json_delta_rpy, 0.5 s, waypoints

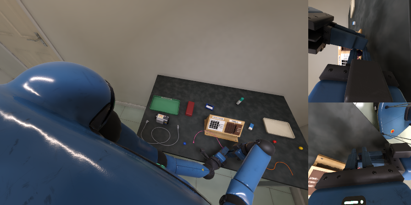R 526 -212 53, -6 19 -98, -97 23 11, 18. L 531 -180 48, 93 -23 -28, -28 4 -96, 18. Base. Camera 86 47 855, 44 37 -81, 65 -76 0

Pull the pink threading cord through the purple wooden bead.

{"right": {"position": {"x": -0.1, "y": 0.5, "z": 0.6}, "rotation": {"roll": -0.1, "pitch": 0.1, "yaw": 0.0}, "grip": 0.00}, "left": {"position": {"x": -0.1, "y": -0.1, "z": 0.0}, "grip": 0.00}}
